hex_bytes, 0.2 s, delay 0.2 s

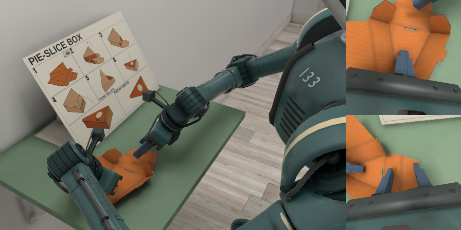R -78 598 681, -61 79 12, 24 4 97, 45. L -144 618 567, 24 83 50, 88 3 -48, 0. Base. Camera 635, 1 58 81, 100 -1 0

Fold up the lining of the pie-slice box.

7AC86386A7977DA8CA96B800800800800800800FC8800800800
